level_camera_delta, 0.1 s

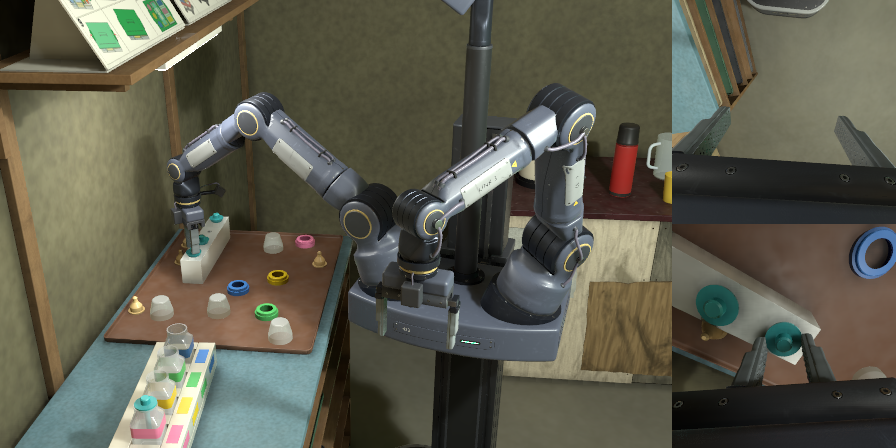R -395 886 1820, 0 100 0, 46 0 -89, 36. L 127 709 1102, 0 100 0, 93 0 -37, 110. Base. Camera 988, -1 41 91, 100 1 0

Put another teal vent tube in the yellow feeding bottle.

R500503501500500500500 L500500500500500500500 B500500500
